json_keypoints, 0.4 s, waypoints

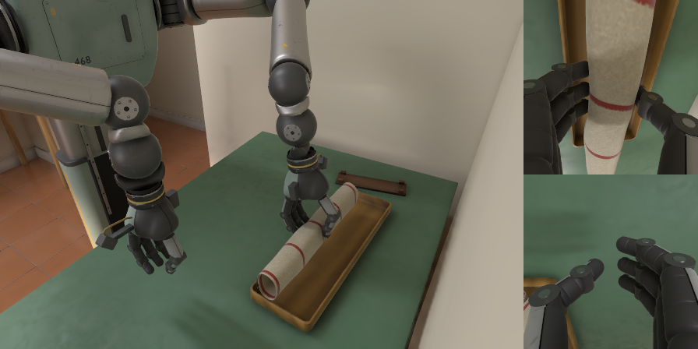R 510 -152 114, 1 0 -100, -99 -16 -1, 13, tips 0 -16 145, 23 15 147, 0 15 147, -23 15 147. L 648 132 92, 22 3 -98, 97 13 22, 39, tips 0 29 145, 23 -27 147, 0 -28 147, -23 -28 147. Camera 966 -351 601, -59 60 -54, 73 69 -3
{"right": {"points": [509.2, -151.7, 233.7, 526.6, -148.9, 113.8, 493.6, -154.2, 113.6], "thumb": [0.0, -16.4, 144.5], "index": [23.0, 14.8, 146.5], "middle": [0.0, 14.8, 146.7], "ring": [-23.0, 14.7, 146.5]}, "left": {"points": [622.3, 128.5, 209.5, 676.7, 136.0, 98.8, 619.7, 128.2, 86.0], "thumb": [0.0, 29.0, 144.8], "index": [23.0, -27.2, 146.8], "middle": [0.0, -27.7, 146.9], "ring": [-23.0, -27.9, 146.9]}}

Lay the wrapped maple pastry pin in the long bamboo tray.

{"right": {"points": [509.1, -151.7, 233.7, 526.7, -148.7, 113.8, 493.3, -154.1, 113.6], "thumb": [0.0, -16.5, 144.5], "index": [23.0, 15.7, 146.7], "middle": [0.0, 15.8, 146.9], "ring": [-23.0, 15.3, 147.0]}, "left": {"points": [665.0, 181.4, 205.9, 713.1, 188.1, 94.0, 670.3, 182.6, 84.0], "thumb": [0.0, -2.4, 132.6], "index": [23.0, -10.0, 142.0], "middle": [0.0, -10.0, 142.0], "ring": [-23.0, -10.2, 142.0]}}
